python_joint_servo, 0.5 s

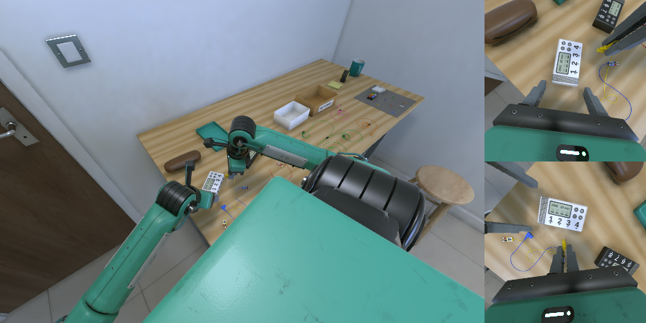R joints -5 52 1 131 -124 99 -15, 413 -373 77, 17 9 -98, 73 -68 6, 7. L joints 41 -4 -73 96 -151 76 18, 438 -261 47, 24 -52 -82, -91 -42 0, 76. Torso joints 653. Camera 104 -63 642, 42 -51 -75, -77 -64 0
right.servo_j([-0.082, 0.901, 0.017, 2.279, -2.169, 1.730, -0.263])
right.gripper.move(0.007)
left.servo_j([0.712, -0.076, -1.278, 1.675, -2.636, 1.318, 0.319])
left.gripper.move(0.076)
torso.move(0.653)

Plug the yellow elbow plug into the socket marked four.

right.servo_j([0.128, 1.034, -0.245, 2.174, -2.070, 1.759, 0.133])
right.gripper.move(0.000)
left.servo_j([0.712, -0.075, -1.278, 1.677, -2.635, 1.319, 0.319])
